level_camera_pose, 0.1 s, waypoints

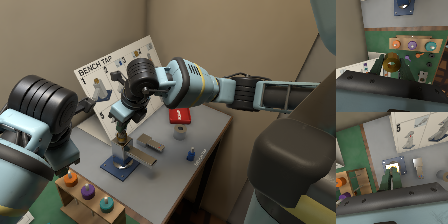R -97 484 524, -30 94 18, 54 1 84, 7. L -204 420 327, -21 95 24, 68 32 -67, 41. Base. Camera 654, 5 62 78, 100 -9 0
R476621381470594518554501584007 L449605332479595524568532433041 B500500500

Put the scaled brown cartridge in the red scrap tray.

R476615381470594518554501584000 L449605332479595524568532434031
